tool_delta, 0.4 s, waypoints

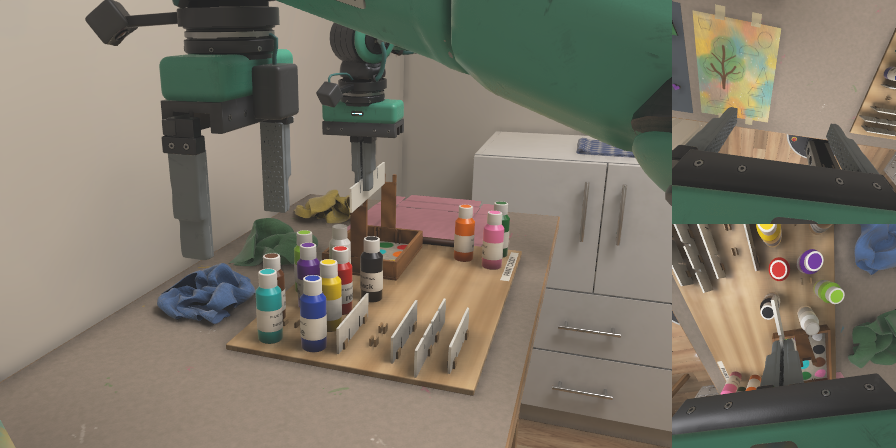R 40 235 965, 2 100 3, -93 1 36, 2. L -74 143 480, 0 100 0, 37 0 93, 110. Base. Camera 1242, 0 30 95, 100 1 0

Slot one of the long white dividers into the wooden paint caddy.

R383549502499497500498 L500500500500500500500 B500500500
